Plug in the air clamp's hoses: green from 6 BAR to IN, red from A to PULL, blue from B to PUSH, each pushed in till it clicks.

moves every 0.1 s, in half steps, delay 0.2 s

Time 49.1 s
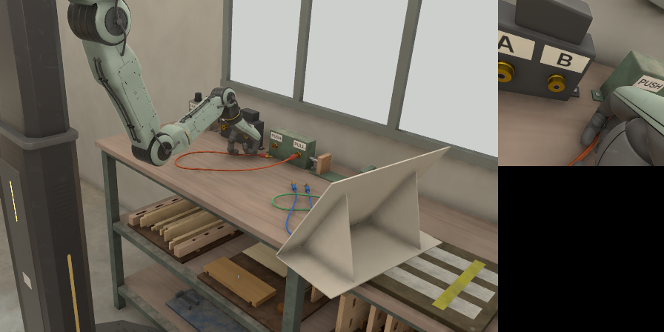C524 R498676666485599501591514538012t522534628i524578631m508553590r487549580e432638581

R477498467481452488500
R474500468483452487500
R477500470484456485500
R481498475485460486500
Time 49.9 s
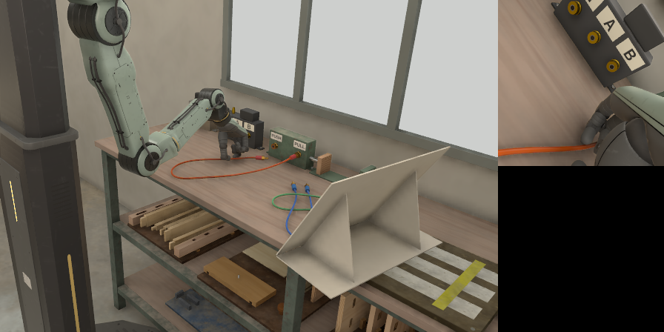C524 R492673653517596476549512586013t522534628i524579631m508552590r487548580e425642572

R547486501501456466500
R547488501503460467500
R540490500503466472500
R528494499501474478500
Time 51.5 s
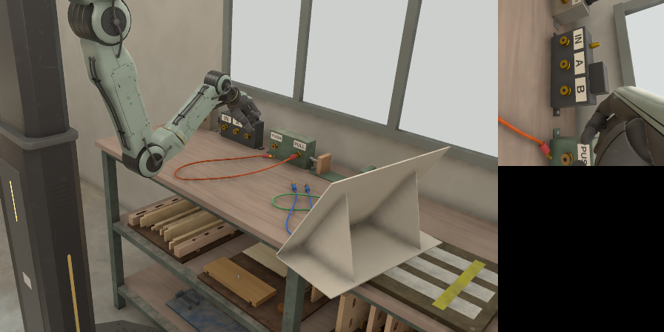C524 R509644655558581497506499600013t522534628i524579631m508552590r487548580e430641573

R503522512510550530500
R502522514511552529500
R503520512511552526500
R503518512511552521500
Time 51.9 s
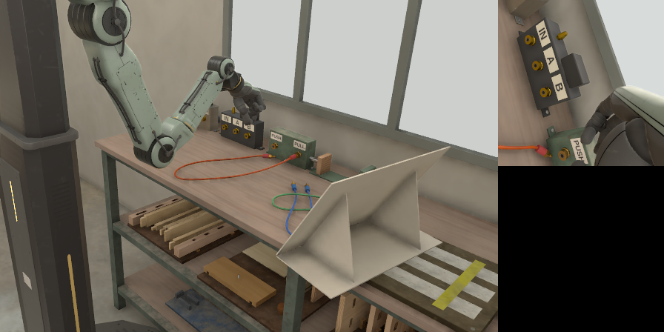C524 R509641657536592486541498591013t522534628i524579631m508552590r487548580e436637582

R505514514513554520500
R505514514514554518500
R506510515513556515500
R507508513514556511500
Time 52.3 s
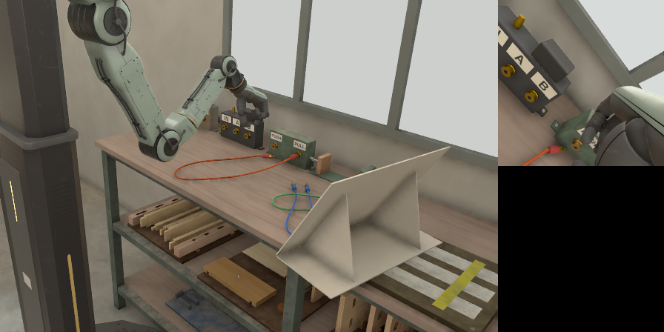C524 R509645659515598485571500571013t522534628i524579631m508552590r487548580e438635587

R509506514514556508500
R509504514514556505500
R510502513515558504500
R511500511514558501500
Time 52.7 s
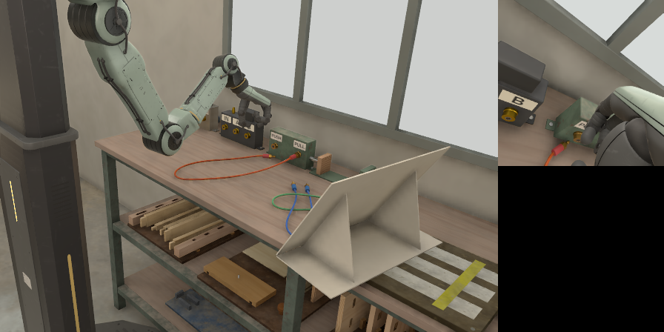C524 R510647663499600493595503530013t522534628i524579631m508552590r487548580e440631593

R513498510516556499500
R513494510515556497500
R512494507515556494500
R514490505516556489500
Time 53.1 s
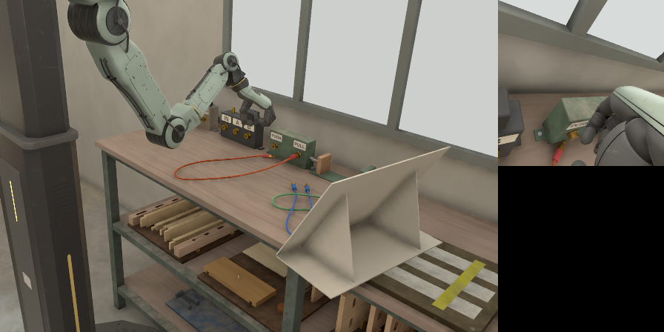C524 R513647666498600506599502486013t522534628i524579631m508552590r487548580e441628599

R514488505517556488500
R514486505517556485500
R512484501516554482500
R512480501517552481500
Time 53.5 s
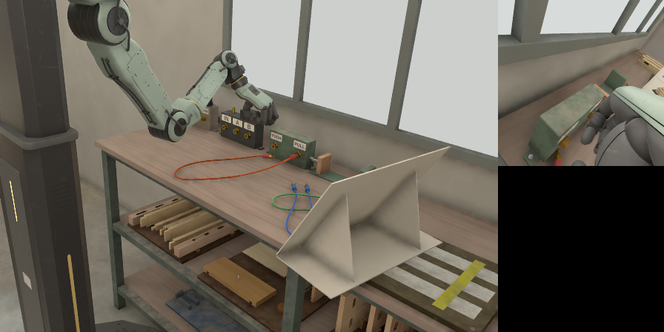C524 R516645668511598517584499446013t522534628i524579631m508552590r487548580e441624604

R511480499517552481500
R510480497517550478500
R506504495515544477500
R505532496513538480500
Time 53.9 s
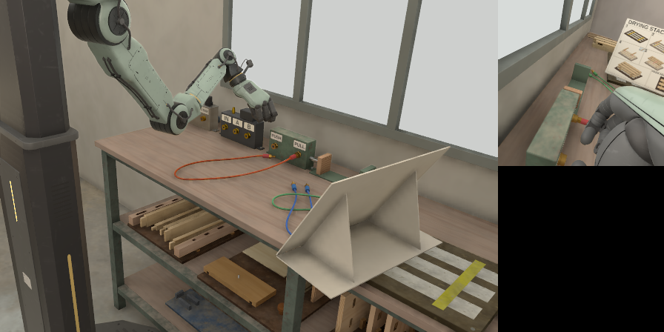C524 R520640668534592521556498417013t522534628i524579631m508552590r487548580e441620610

R502568497507524488500
R500594500504508495500
R500600500
R500588500
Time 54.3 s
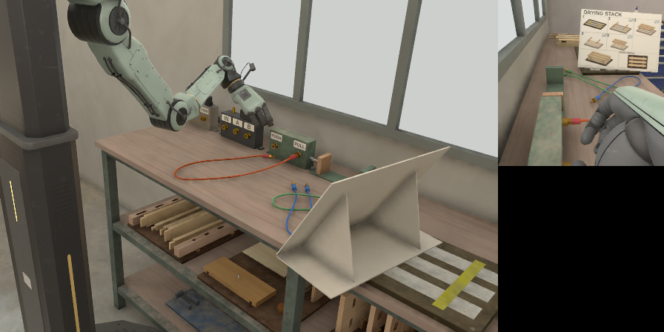C524 R521650667549585517535499406013t522534628i524579631m508552590r487548580e440621609

R498570499
R498550499
R500526500
hold
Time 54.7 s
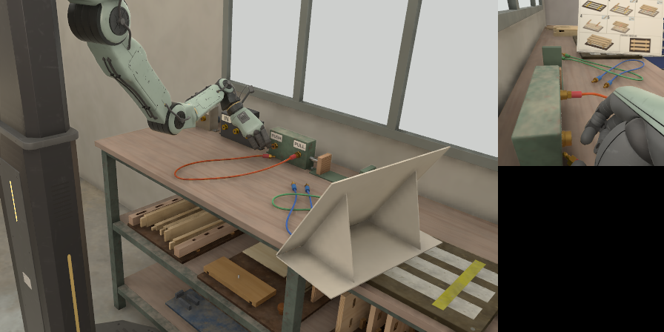C524 R521667667550585518535500406013t522534628i524579631m508552590r487548580e439622608

hold
hold
R501506498500514500500
R504514495500526500500
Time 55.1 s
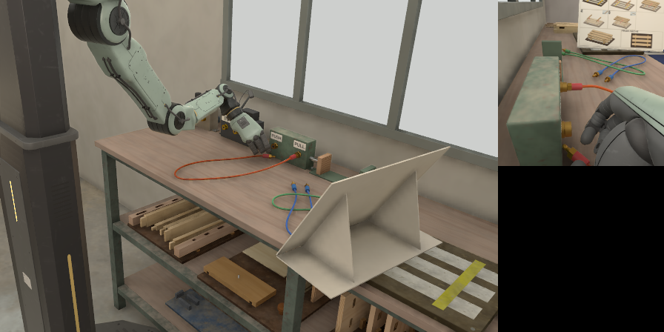C524 R521670667549585518535500406013t522534628i524579631m508552590r487548580e439622608

R505520496500528500500
R505524496500526500500
R502524497500516500500
R500522497
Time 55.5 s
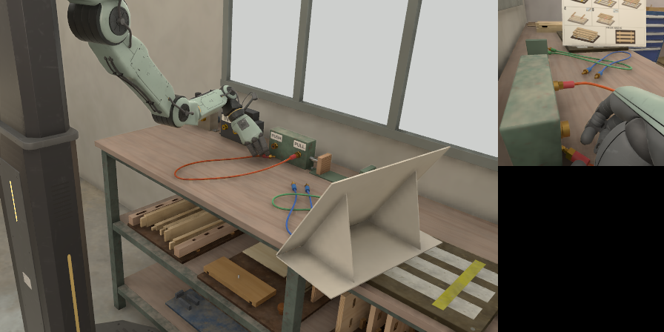C524 R522674666552585509518500402013t522534628i524579631m508552590r487548580e444614616

hold
R500502500
hold
hold
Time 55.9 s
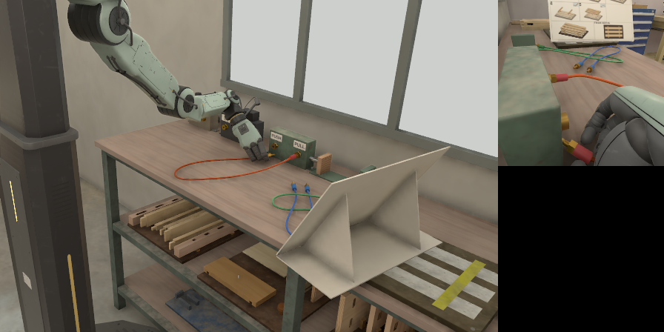C524 R522677666553585507513500401013t522534628i524579631m508552590r487548580e445612618

R500502500t500501501i500498500
Rt500504501i500495500
R500502500t500505500
Ri501495500
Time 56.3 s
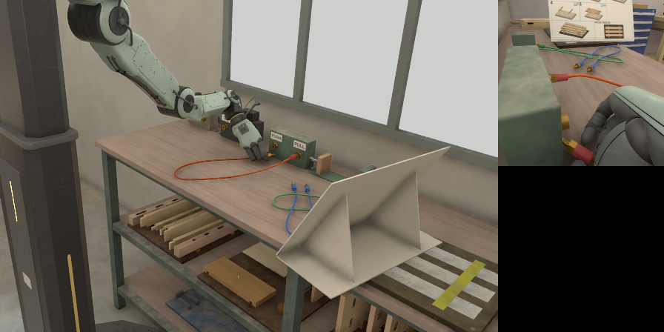C524 R522677666552585507513500401012t523534629i524578631m508552590r487548580e445612618

R500504500i501495500
Ri501495500
R500506500t499502500i500495500
Rt500501499i501496498m500500499
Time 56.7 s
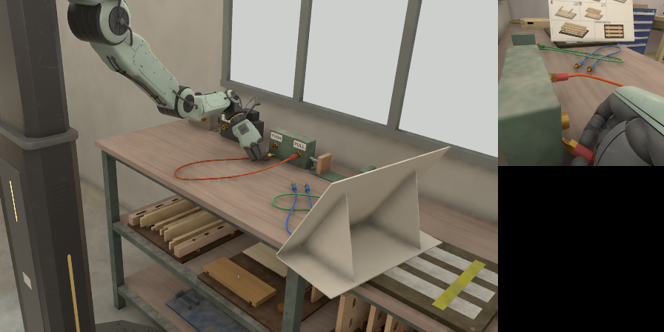C524 R522677666552585507513500401005t523538628i524573631m508552590r487548580e445611618

R500508500t501511495i502488493m500500497r500501497
Rt502519490i504481488m500499496r500500496
Rt502522489i504479487m500500496
Rm500500496r500500497
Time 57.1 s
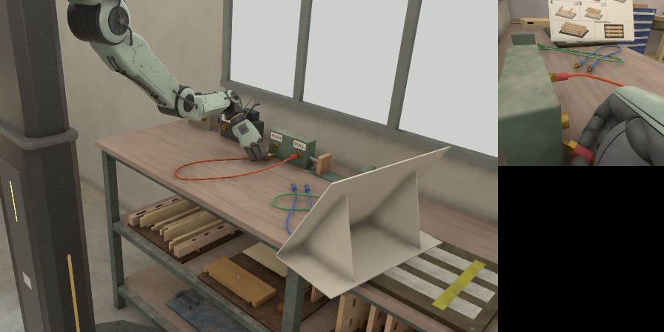C524 R522678666552585507513500401001t523539628i525568630m508552588r486549578e445611618

Rm500500496r500500497
Rm500500496r500500497
Ri504480488m500500496r500500497
R493496492m500500496r500501497
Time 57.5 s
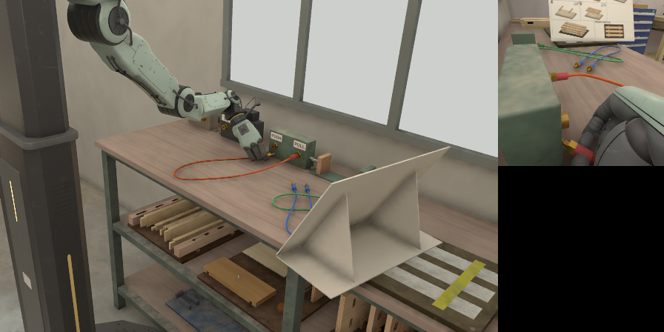C524 R522678665552585507513500401000t523540627i525568629m508552583r486549575e445611618

R482484481
R475474476500500497500t503521489m500501497r500501497
R468466473501498498500
R462460471501496498500i504480487m500501498r500501497
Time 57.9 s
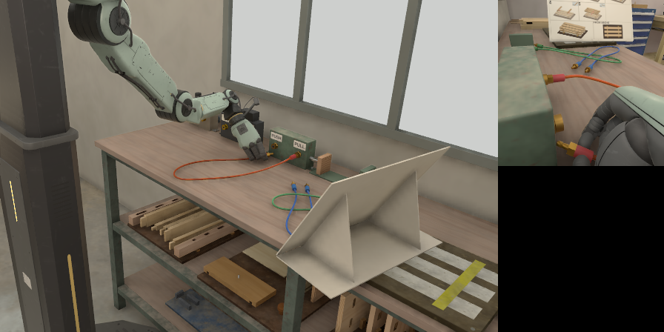C524 R520675663552585507513500401000t521541627i525567630m508552578r486550571e442618613

R458462473500494500500
R452472496498484506500
R447482523497474510500
R445490539497470510500
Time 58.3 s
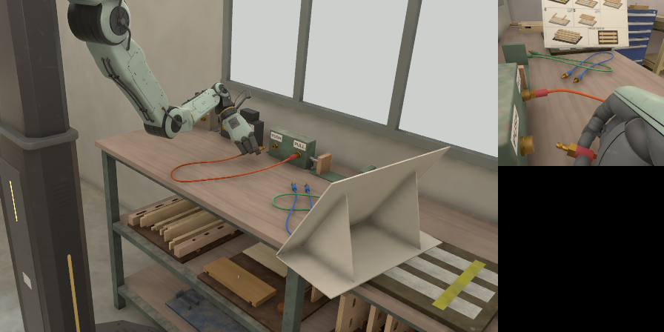C524 R511667658551585510518501402000t520541627i525567630m508553576r486551568e434627604

R450498542499470512500
R455500546497468513500t504518492i503482490m500501499r500501499
R456500547496468512500t504515494i503485492
R455500546497468510500t504511496i502489494m500501498r500501498
